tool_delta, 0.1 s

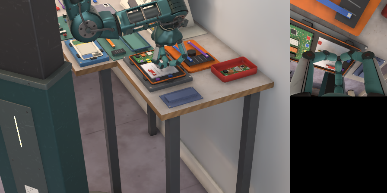R 42 801 1365, 0 100 0, 32 0 -95, 11, tips 0 -13 136, 12 7 136, -13 7 136. Base. Camera 836, -2 56 83, 100 4 0

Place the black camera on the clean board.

R501479498501499483489t500506497i491495494m509495493 B500500500
